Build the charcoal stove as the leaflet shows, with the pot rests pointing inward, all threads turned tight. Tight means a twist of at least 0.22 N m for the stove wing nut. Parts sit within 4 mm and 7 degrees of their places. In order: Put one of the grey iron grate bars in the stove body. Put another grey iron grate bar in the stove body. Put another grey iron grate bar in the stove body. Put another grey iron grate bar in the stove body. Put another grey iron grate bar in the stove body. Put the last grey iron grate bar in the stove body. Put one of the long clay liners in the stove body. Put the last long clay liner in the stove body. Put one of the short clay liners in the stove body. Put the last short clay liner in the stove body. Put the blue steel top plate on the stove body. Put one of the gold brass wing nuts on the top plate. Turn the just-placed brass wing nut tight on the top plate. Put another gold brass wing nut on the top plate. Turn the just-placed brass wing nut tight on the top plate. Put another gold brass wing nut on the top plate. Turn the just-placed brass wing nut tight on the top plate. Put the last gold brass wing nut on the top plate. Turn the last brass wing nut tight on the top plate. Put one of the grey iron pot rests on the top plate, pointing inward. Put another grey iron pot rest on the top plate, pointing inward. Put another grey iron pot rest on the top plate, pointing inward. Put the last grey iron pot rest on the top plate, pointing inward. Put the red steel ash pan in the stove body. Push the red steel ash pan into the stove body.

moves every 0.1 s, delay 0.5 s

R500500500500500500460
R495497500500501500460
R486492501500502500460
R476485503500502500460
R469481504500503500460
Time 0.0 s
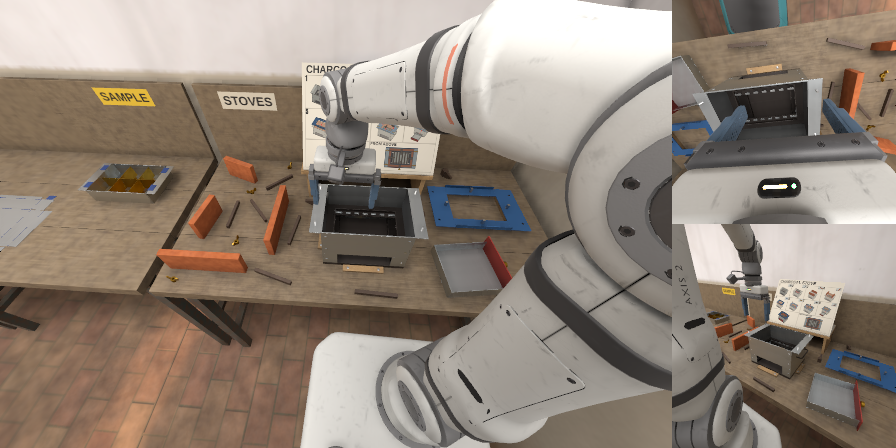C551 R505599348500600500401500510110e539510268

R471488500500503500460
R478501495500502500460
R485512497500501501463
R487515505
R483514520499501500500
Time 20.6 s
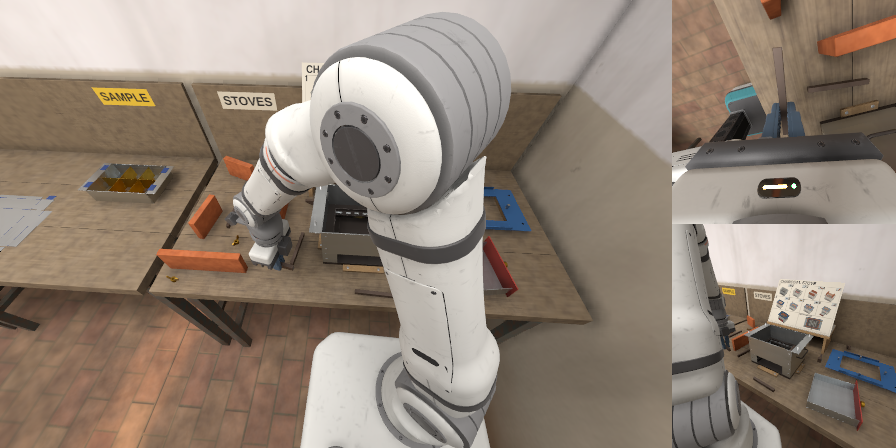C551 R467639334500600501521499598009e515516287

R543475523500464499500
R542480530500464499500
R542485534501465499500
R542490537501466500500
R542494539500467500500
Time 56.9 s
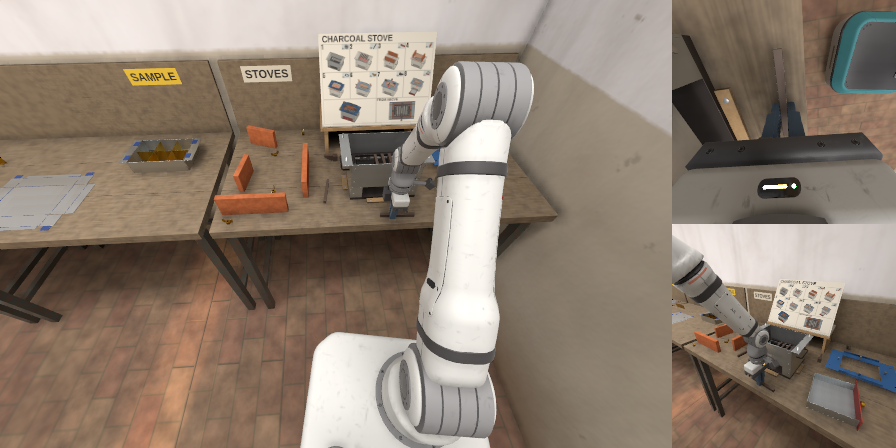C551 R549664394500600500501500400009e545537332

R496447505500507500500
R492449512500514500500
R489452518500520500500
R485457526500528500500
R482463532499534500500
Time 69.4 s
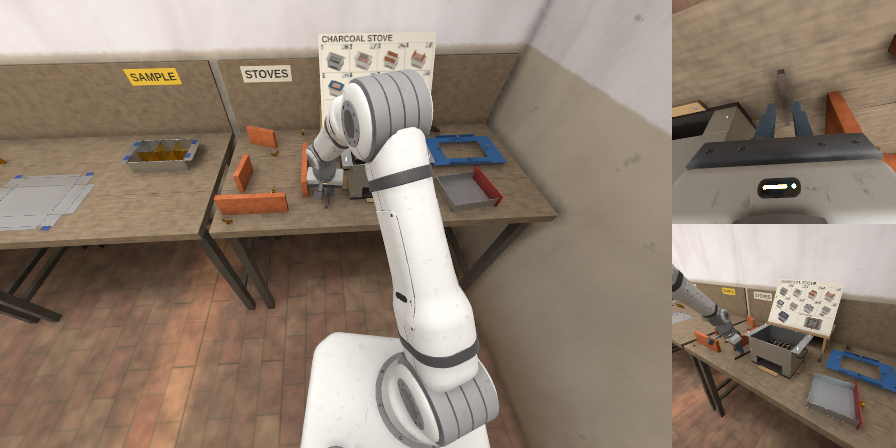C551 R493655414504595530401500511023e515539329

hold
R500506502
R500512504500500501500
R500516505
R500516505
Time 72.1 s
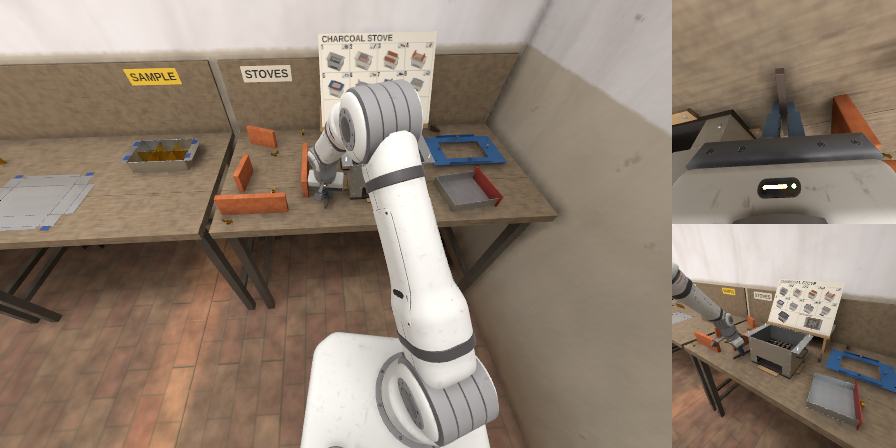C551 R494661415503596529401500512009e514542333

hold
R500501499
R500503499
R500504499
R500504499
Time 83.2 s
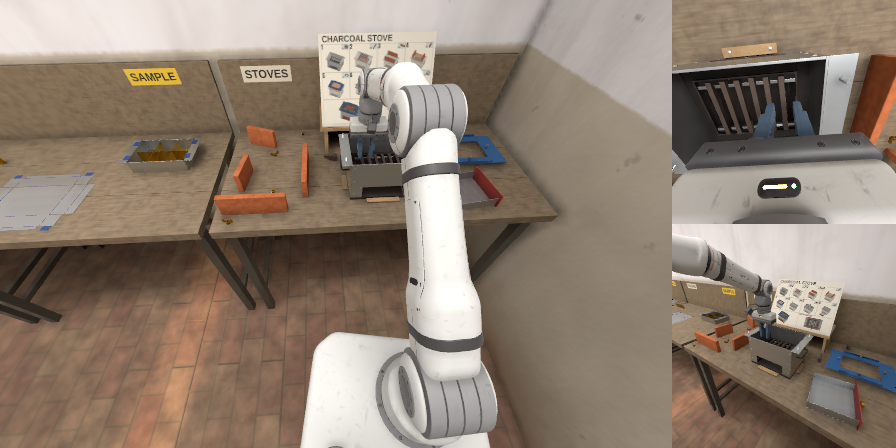C551 R523625431500600502400500494034e531545339

R452522504499500501500
R456529504500500501500
R459533504502500500500
R462532503503500500500
R465530503
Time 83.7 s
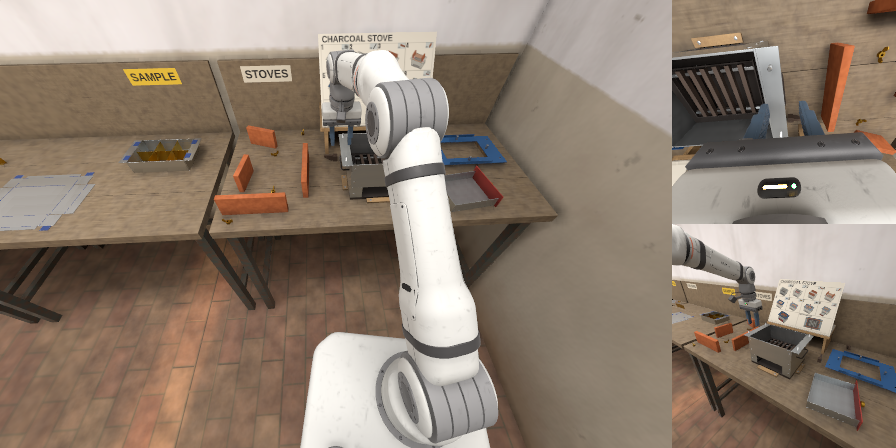C551 R500618433500599511400501495042e520546338

R476523503502500501500
R486514502
R494506500
R498504500
R499503500
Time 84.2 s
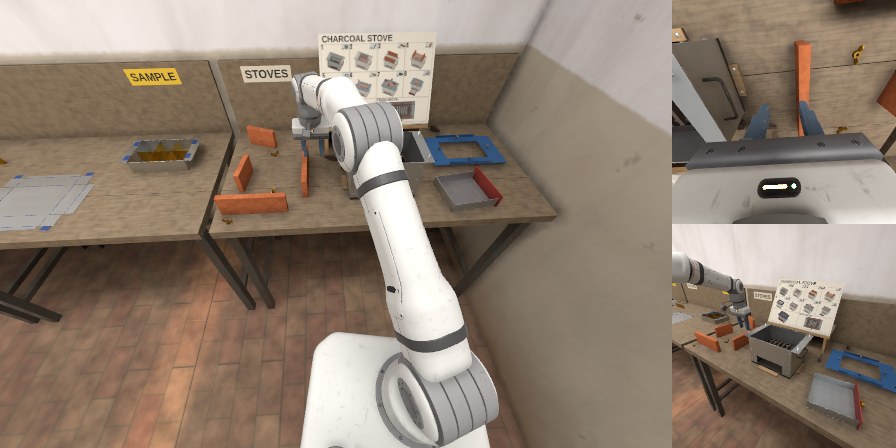C551 R478634435500599513400501495042e509558343

hold
hold
R500504507
R499508515
R499513520
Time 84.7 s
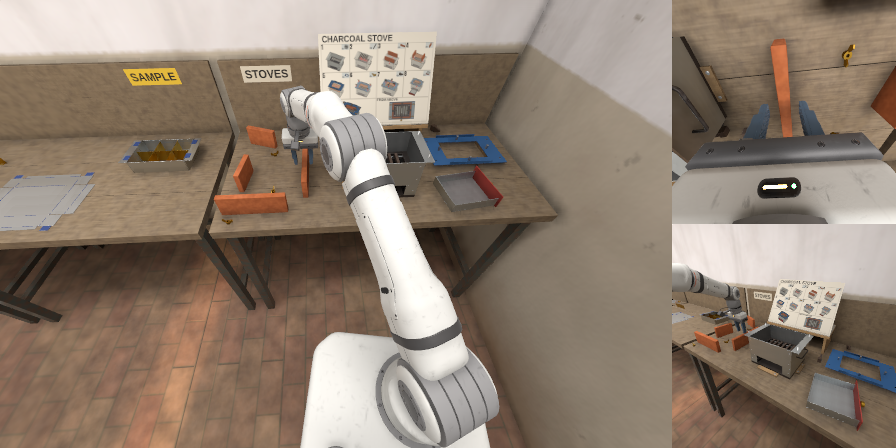C551 R472640436499599514400500495042e506561343

R499514518
R500512513
R500510509
R500506505
R500504502
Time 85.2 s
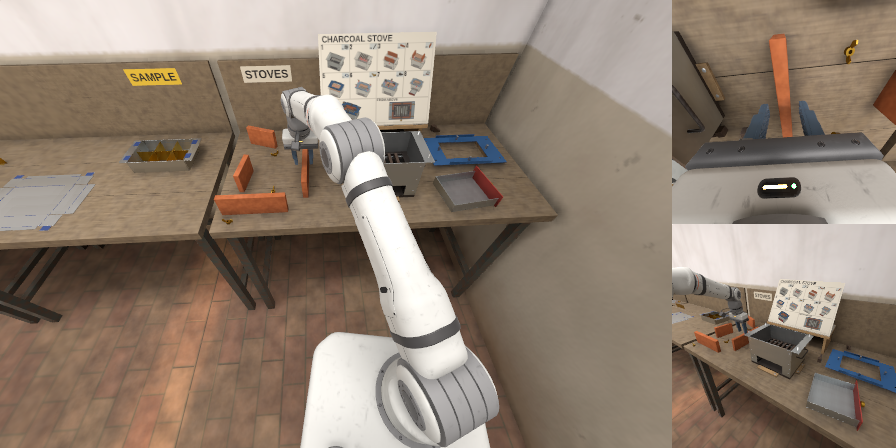C551 R472642440499599514400500495042e506568347

hold
R500500500
hold
hold
R500500500500500500460
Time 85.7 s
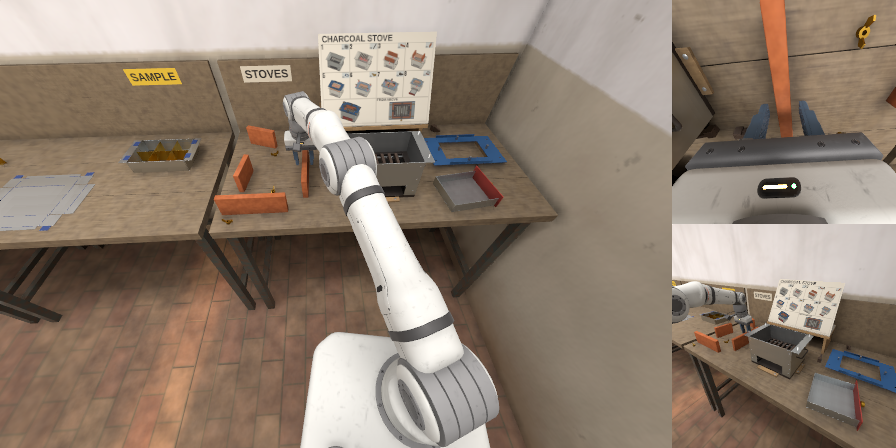C551 R472647445499599514400500495042e505577351

R500500500500500500460
R500500500500500500460
R500500500500500500465
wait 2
R500498499
R500488498
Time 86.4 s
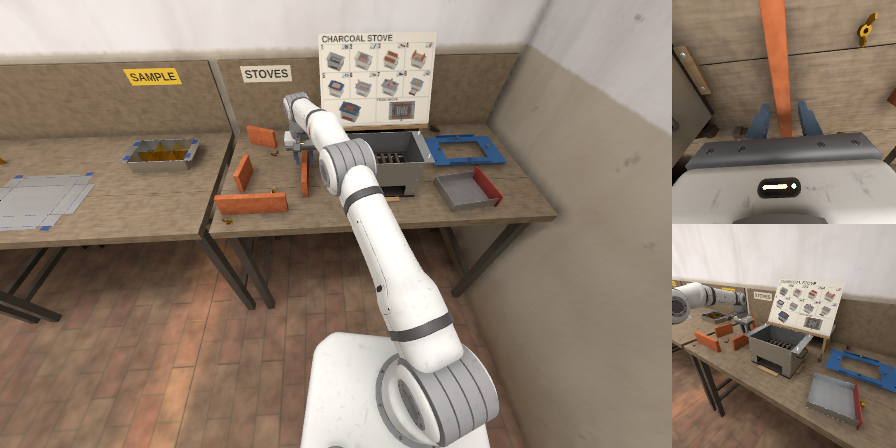C551 R472648445499599514400500495031e505577351

R500475496
R501457495
R502445493
R505443493500502500500
R509445495500504500500
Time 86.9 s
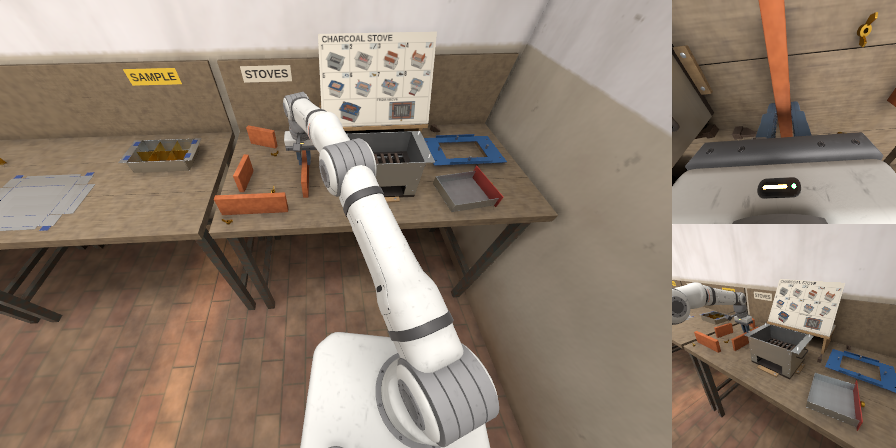C551 R472647445499599514400500495020e505576350

R517448498501507501500
R524451500501511502500
R532456502501515502500
R538463505500518502500
R543470508500520502500
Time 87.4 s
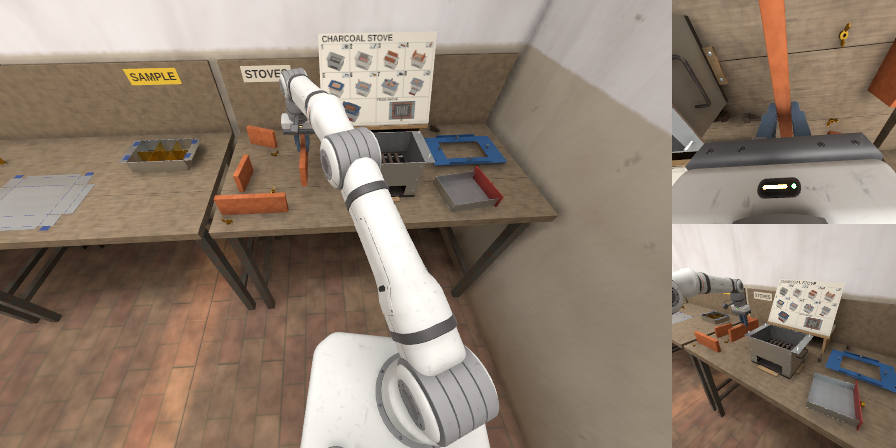C551 R473625442500599513400500497020e507567347

R547474509501521502500
R548478509502523502500
R549480509502526503500
R551485508502530503500
R552490508503534503500
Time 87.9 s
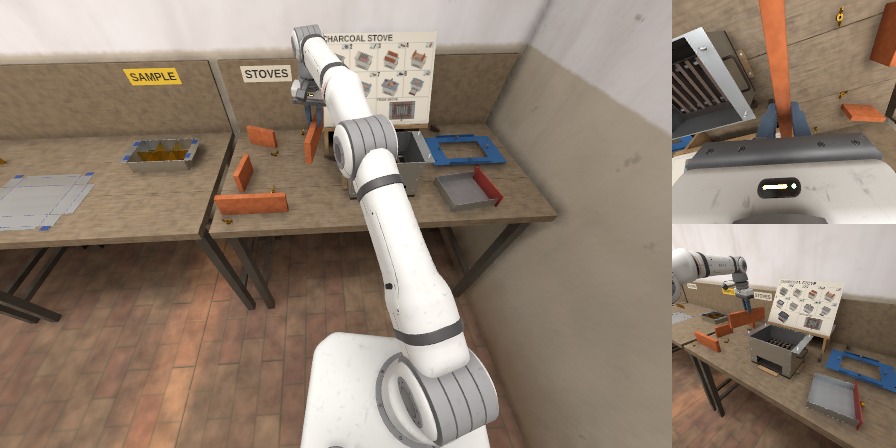C551 R488604443500599514402497522020e515563348

R552495506503538503500
R552500505504540503500
R549510505504541502500
R542517504505538501500
R529516502504528500500
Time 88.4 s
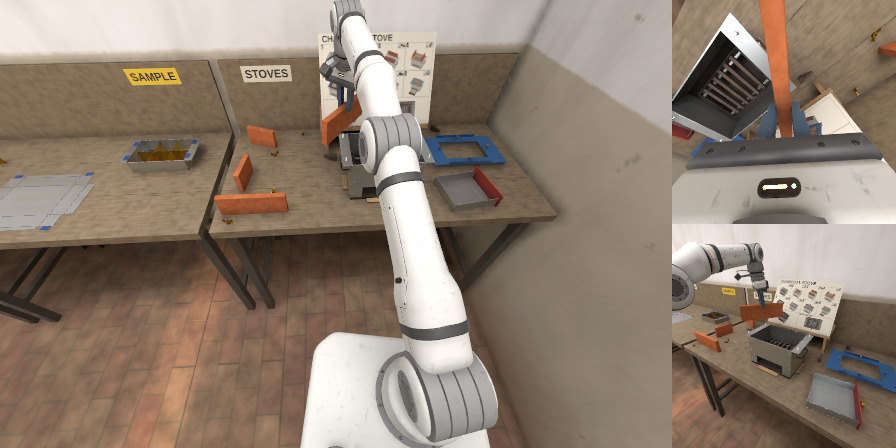C551 R514596448502599516424492564020e527562350

R517510501502517500500
R507505500501508500500
R502503500501504500500
R500500499
hold
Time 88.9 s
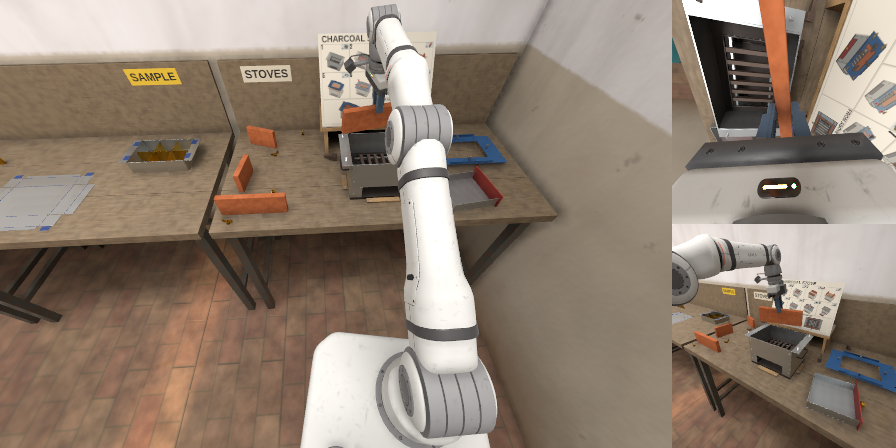C551 R538601451511598519483483597020e536557348

R500497499500499500500
hold
hold
hold
hold
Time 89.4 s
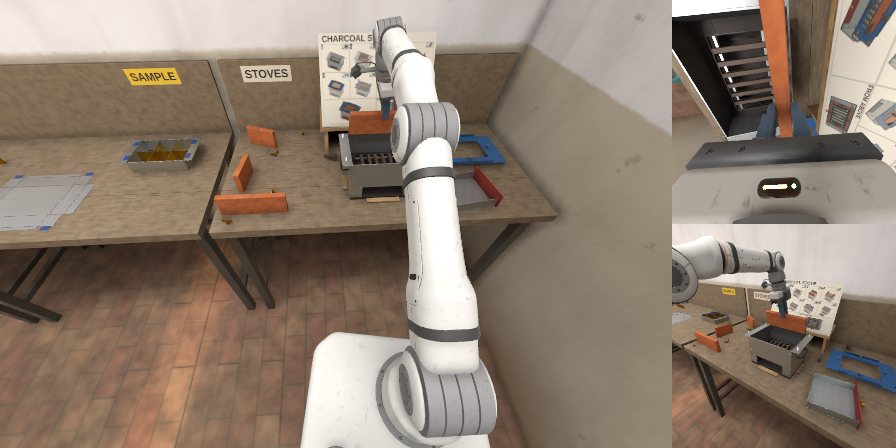C551 R541604452513597519494482598020e536557348

R500497498
hold
R499496498
hold
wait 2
R501504502501501500500
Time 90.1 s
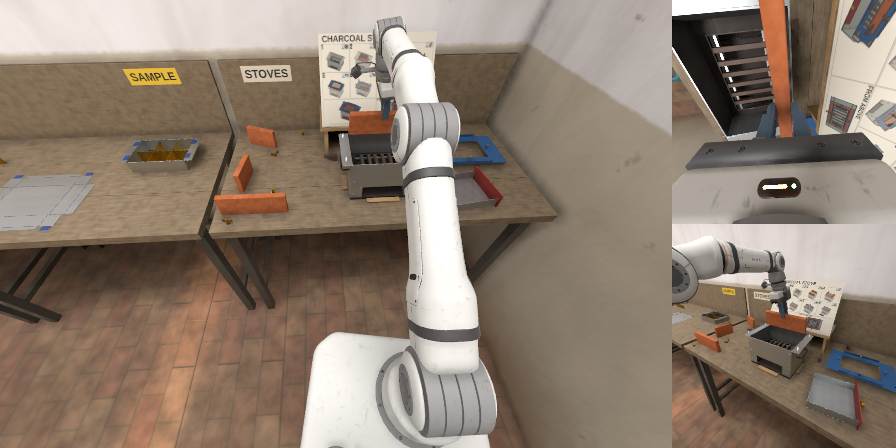C551 R541604451513597518494482598020e536557348

R501512504
R501522504
R501527502
R500530501501500500500
R500528501
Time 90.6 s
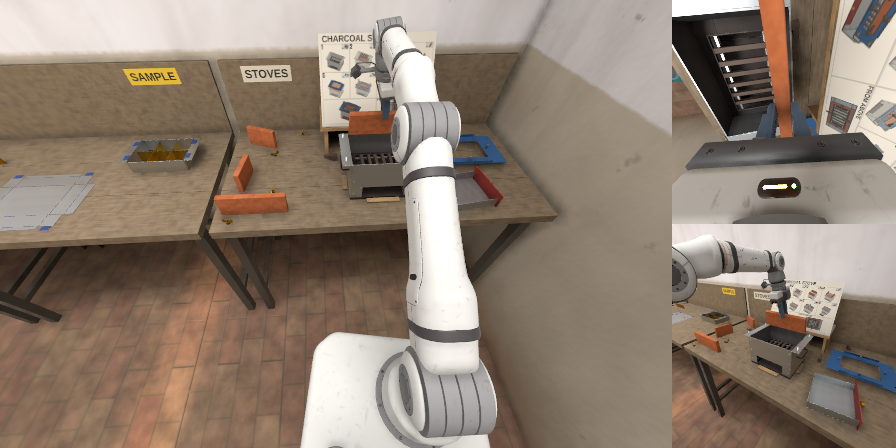C551 R541605452513597519494482598020e536557348

R499523500
R500517500
R500511499
R500508499
R500505499
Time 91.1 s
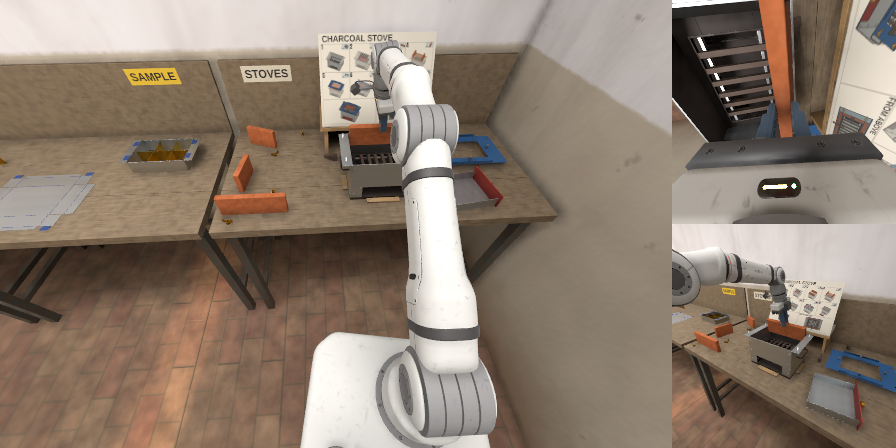C551 R542620453513597520494481598020e536558349

R500504499
R500501500
R500500499
hold
hold
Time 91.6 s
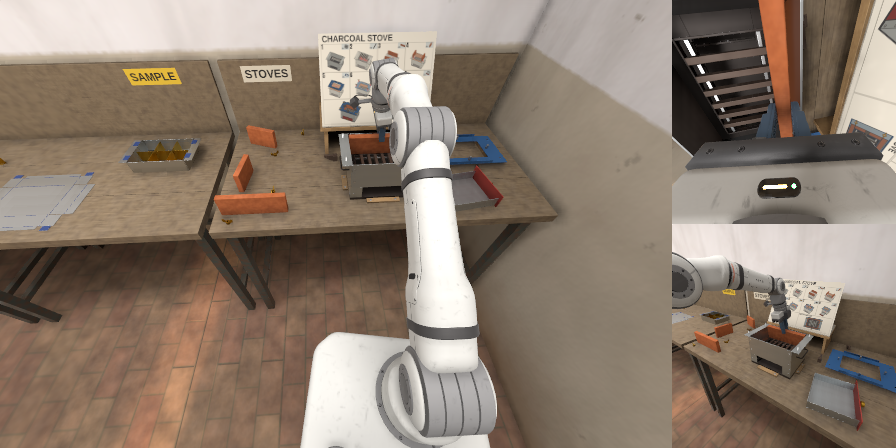C551 R542627454513597519494481598020e536560350

hold
R500498499
R499500499
R499502499
R500497499
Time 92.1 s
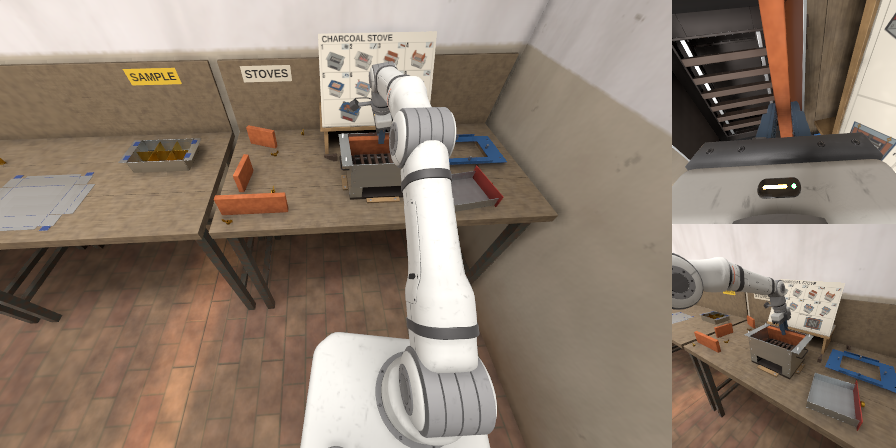C551 R542629454513597520494481598020e536560350

hold
hold
hold
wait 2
R500499500500500500510
R500499500500500500505
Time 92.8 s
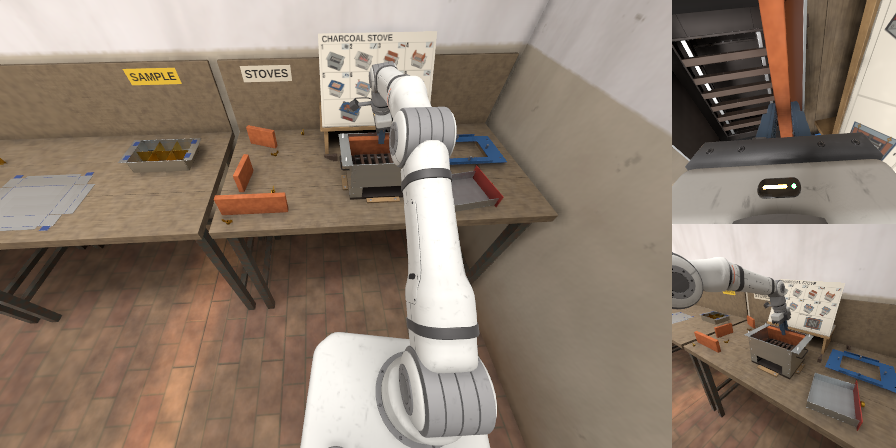C551 R542629454513597519494481598020e536560350

hold
hold
hold
hold
hold
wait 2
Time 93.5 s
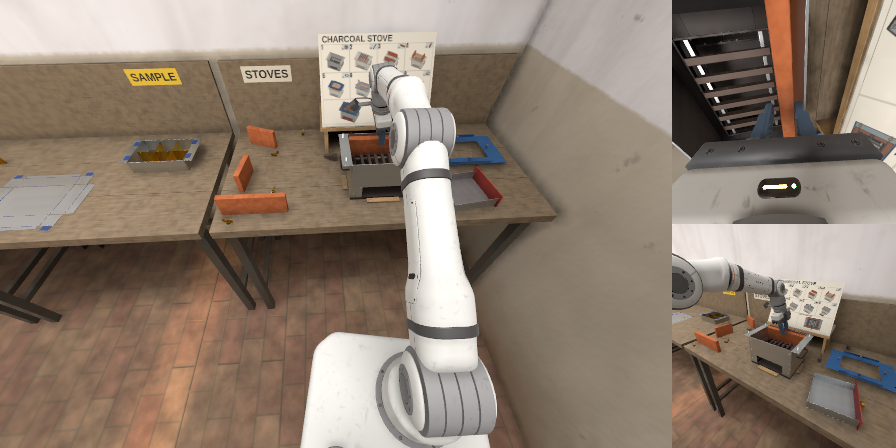C551 R542628454513597519494482598029e536560350

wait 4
R500501500
hold
R500501500
hold
hold
R500493500
R499485500500500500517
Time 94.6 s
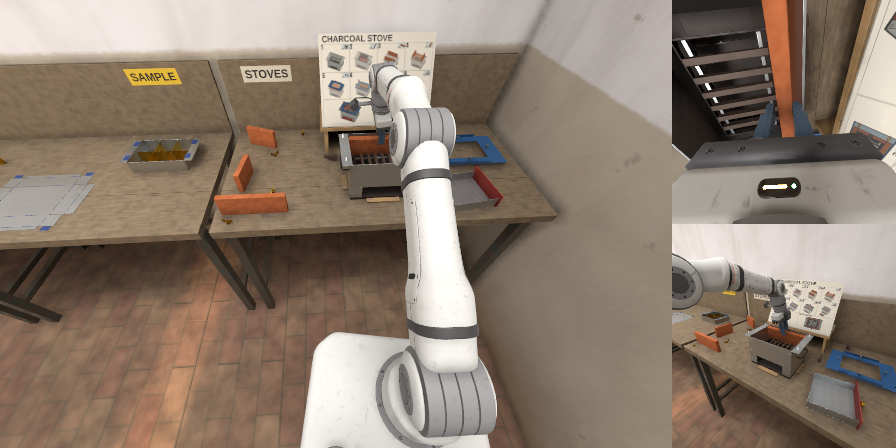C551 R542629454513597519494481598025e536560350

R492477496499500501500
R482475491
R469476483498500502500
R458479477497500502500
R452483475496500502500
R450488475496500502500
R449495477496500503500
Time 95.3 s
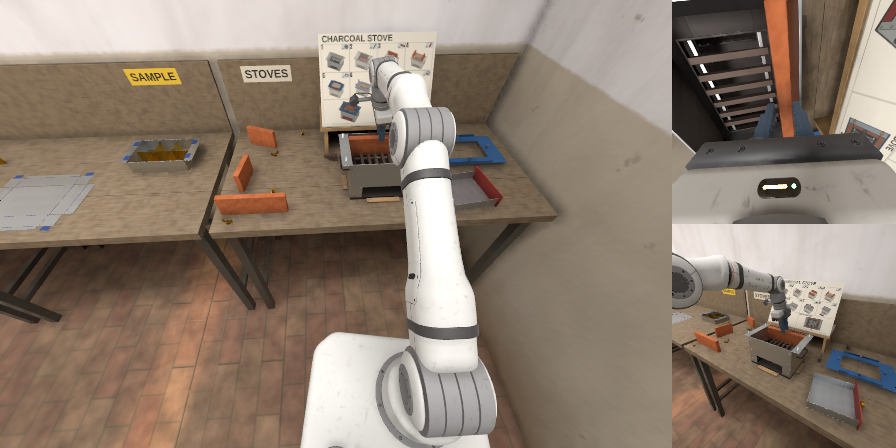C551 R540622453512598518495482598030e535558349

R449501477496500503500
R448508478497500502500
R448511479497500502500
R449512479
R450512480498499502500
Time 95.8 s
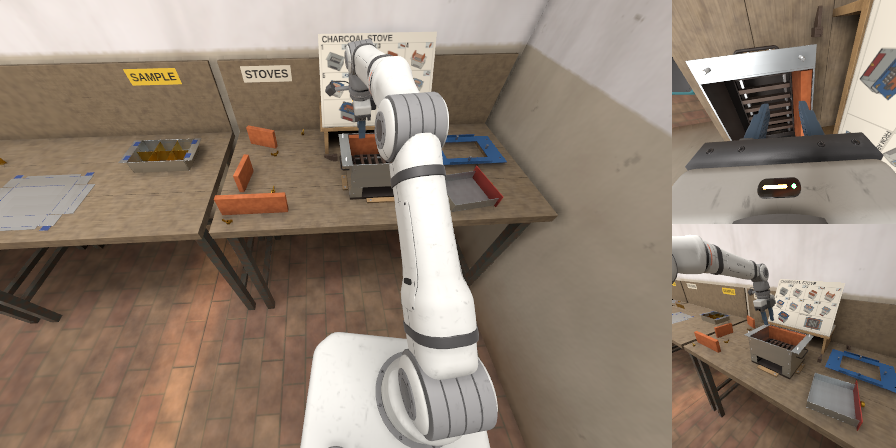C551 R517614442509599513495487599042e525549342

R449512479498499502500
R449513479497500502500
R450514478
R451514477498500501500
R451513476498499501500
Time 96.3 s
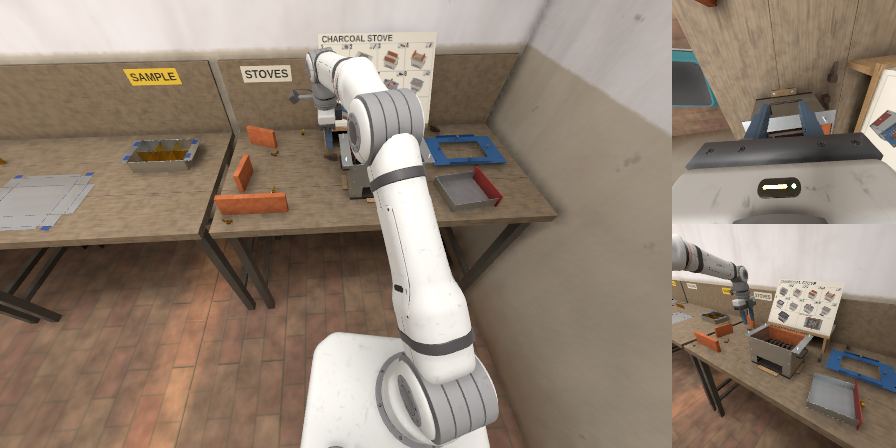C551 R490618431506599509495492600042e514548338

R451514477498500502500
R451514477498500502500
R451515476
R451515476498500501500
R452514476
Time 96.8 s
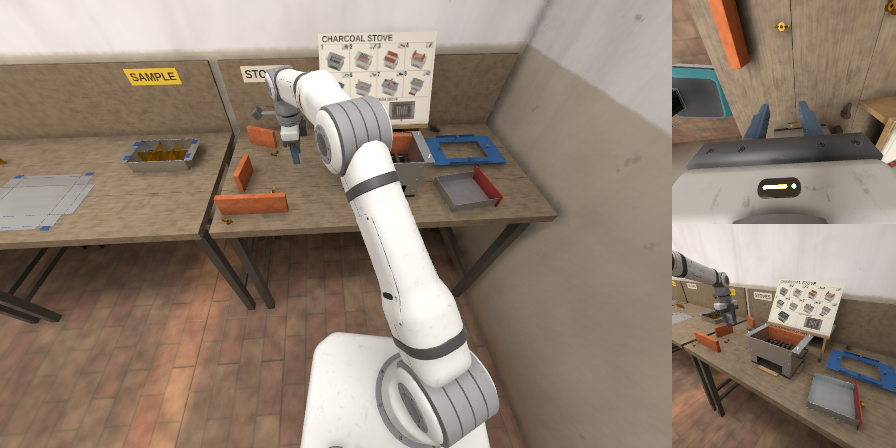C551 R464625420503600505495496600042e502551335

R454514478499499501500
R458512479499499501500
R470509485499500501500
R482507491499500501500
R492504496
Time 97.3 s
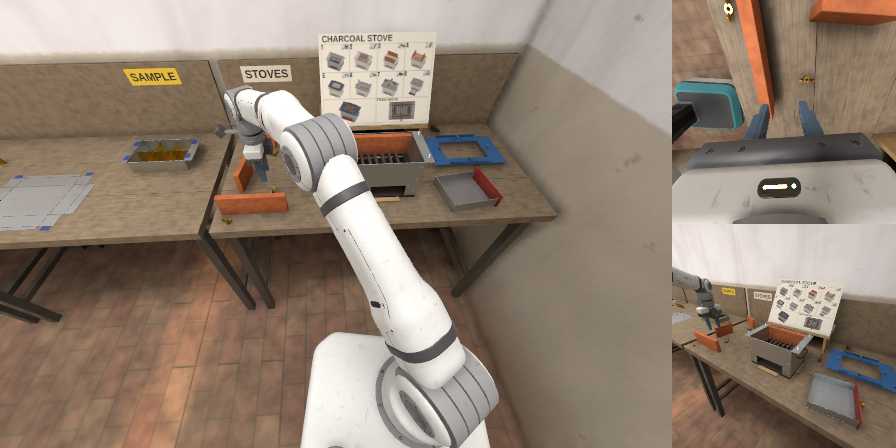C551 R439633408501600501495499600042e489558332

R497504498
R499502500
hold
hold
hold
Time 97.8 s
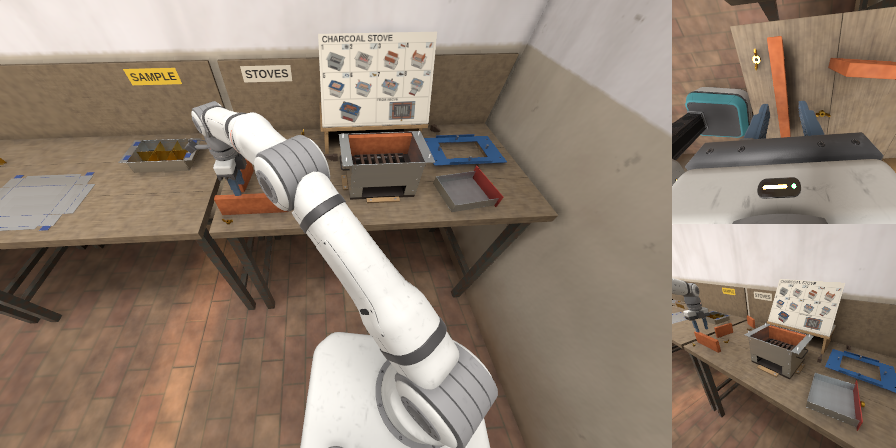C551 R423638400500600500494500600042e481564330

hold
hold
R500499500
hold
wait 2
R507504500
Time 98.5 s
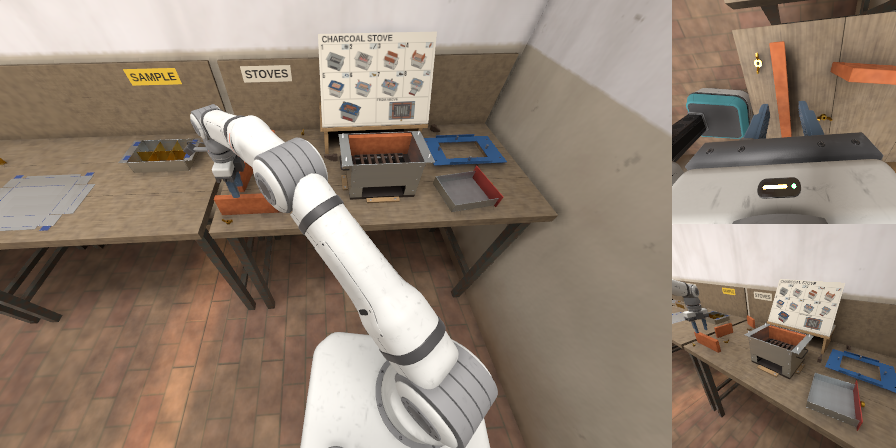C551 R422639400500600500494500600042e481564330

R514509500
R517514500
R515516500
R511514501
R507510501
R504507500
hold
R501501500
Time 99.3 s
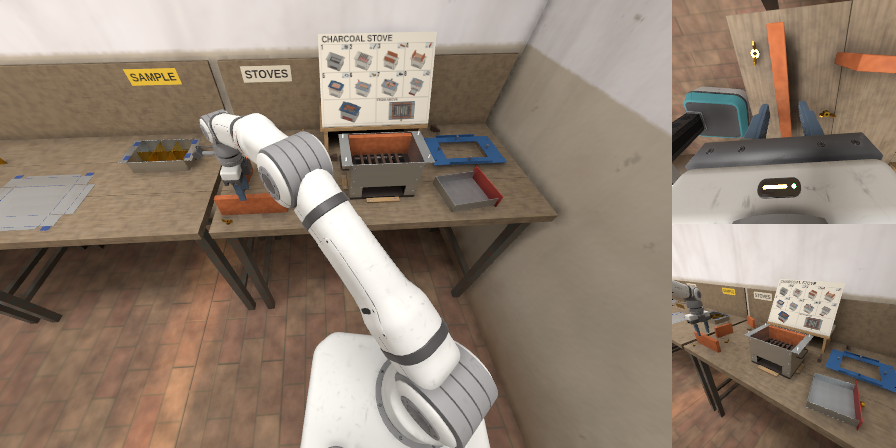C551 R428644400500600500494500600042e484561330

hold
hold
R500500500500500500460
R500500500500500500460
R500500500500500500460
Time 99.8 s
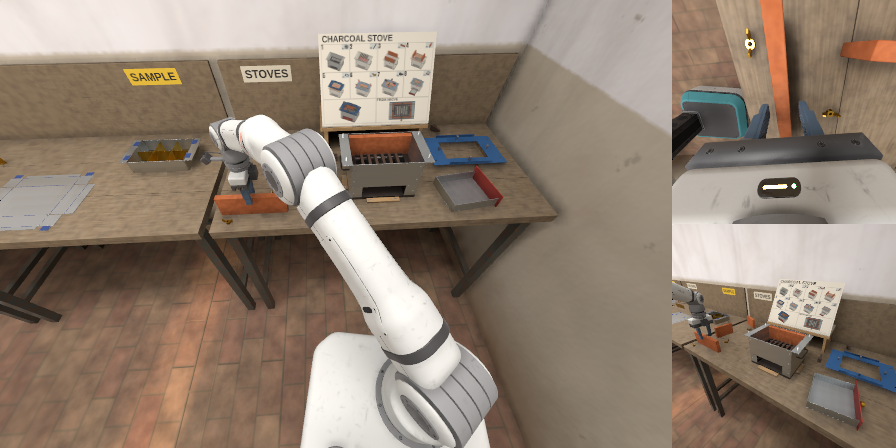C551 R430647400500600500494500600042e485560331

R500500499500500500466
hold
hold
R502496500
R506489500
R517480500499500500500
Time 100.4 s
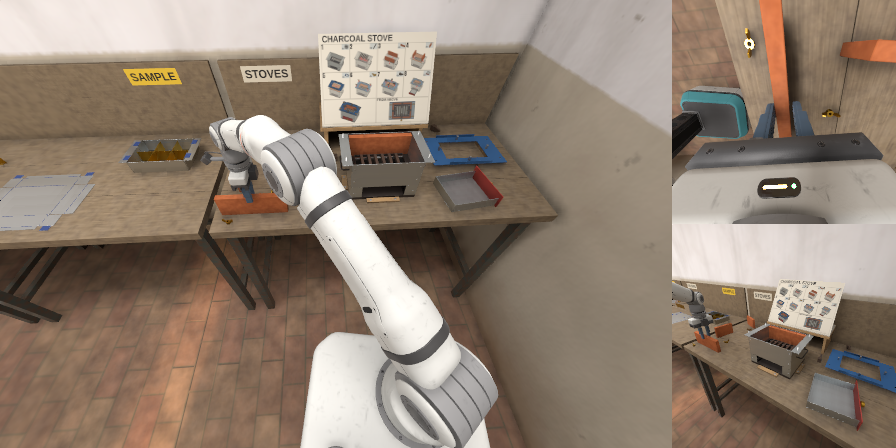C551 R430647400500600500494500600020e485561331

R530474500498500500500
R540470501497500500500
R544470502496500500500
R545471501496500500500
R545472500497501500500
R545472500497501500500
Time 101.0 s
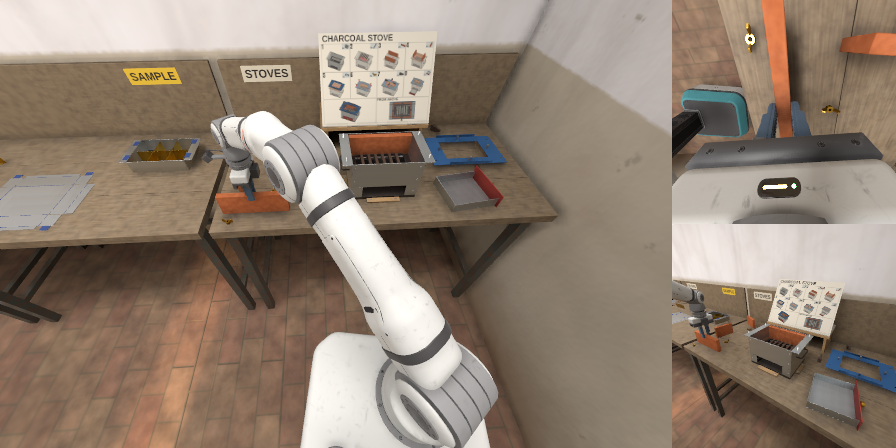C551 R435643400500600499494501600020e490555329

R545472500497500500500
R544473501497500499500
R544473501496500499500
R544473501496500500500
R545473502497500500500
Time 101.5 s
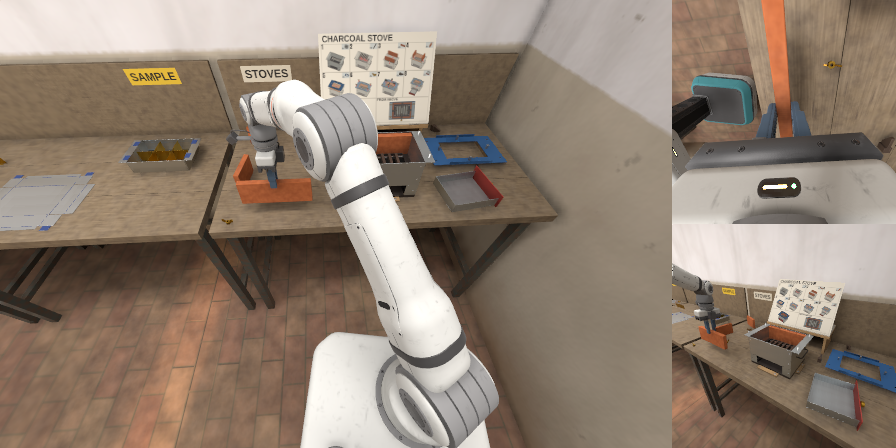C551 R455631400500600493494507600020e500545328

R545474503497500500500
R545475505
R546477509498500500500
R546479511
R545481513
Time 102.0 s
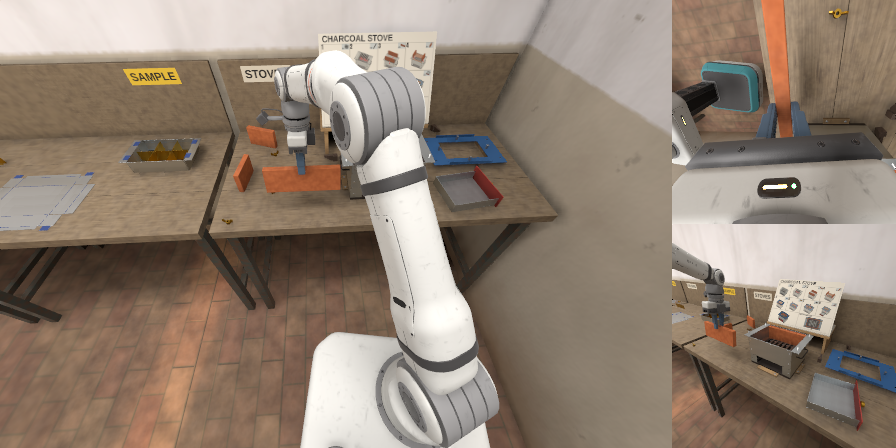C551 R480617401500599486494514599020e515535325

R545482516
R545483518
R545485519
R545488520
R545490521
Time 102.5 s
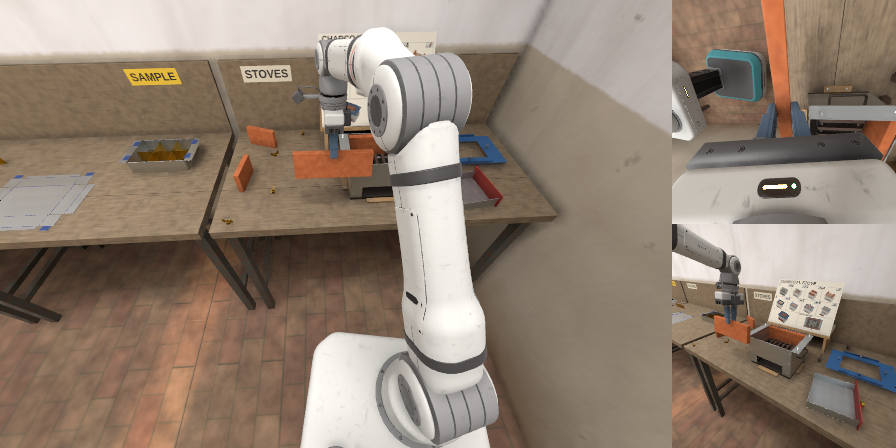C551 R504606404500599483494517598020e526533326

R542497523
R538504525499500500500
R530508522
R519508514
R509505506
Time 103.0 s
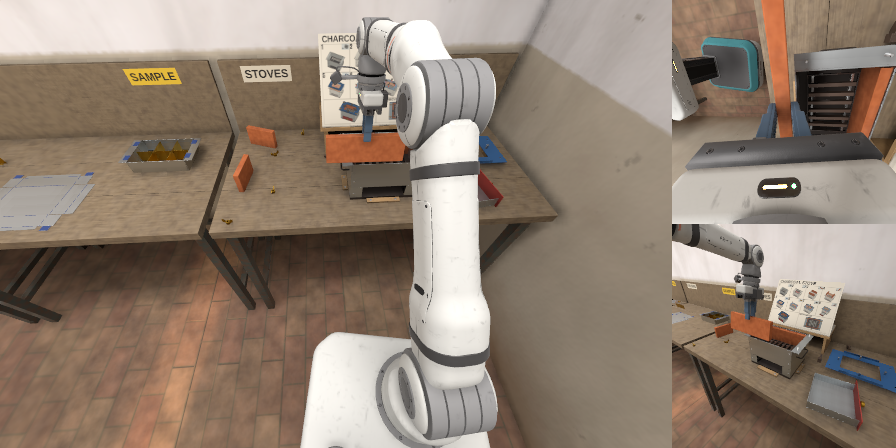C551 R527600414500599483494517598020e535538333

R502502501
R500500500
hold
hold
R500497499
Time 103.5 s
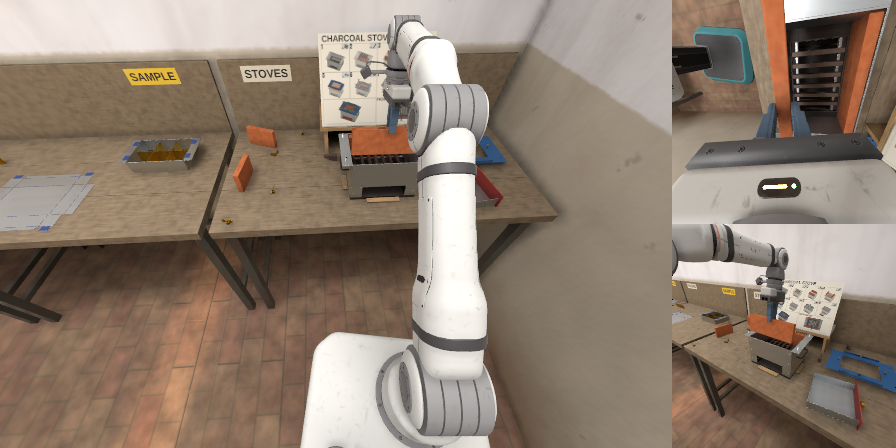C551 R543603424500598482494518598020e541548342

hold
hold
hold
R499497498
hold
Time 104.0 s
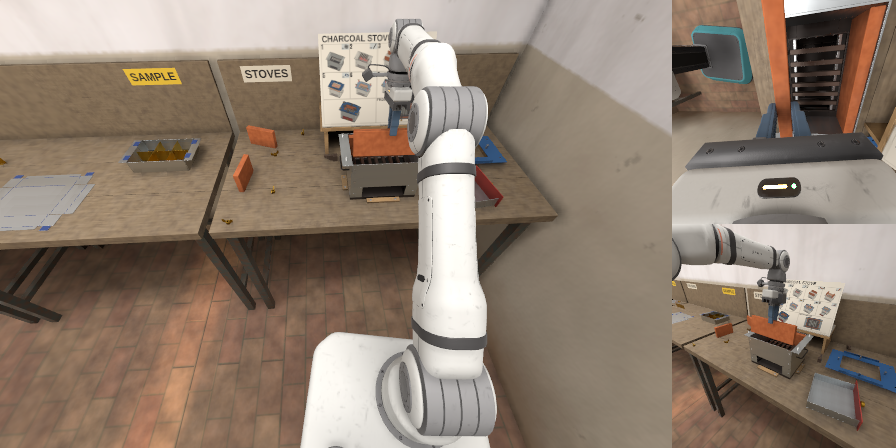C551 R543604425500598482494518598020e541548342

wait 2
R501505497499500499500
R501514495
R501523495
R501527496
R500529496
R500528496
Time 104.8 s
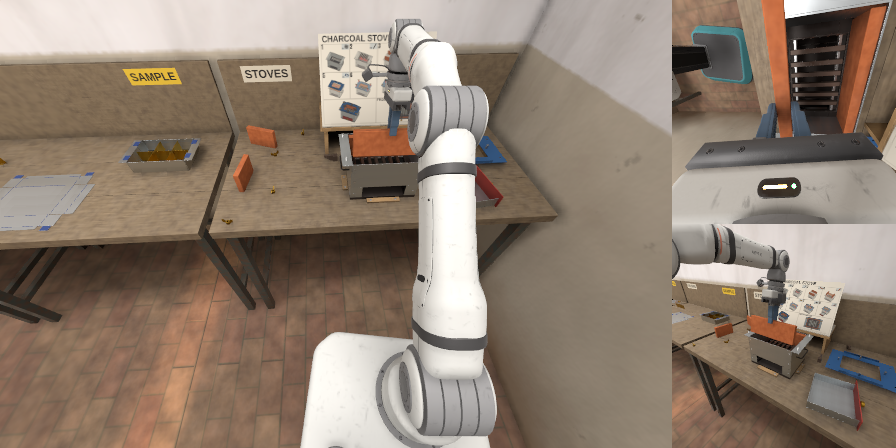C551 R543604424500598482495518598020e541548342

R500523497
R500517498
R500511499
R500508499
R500505499
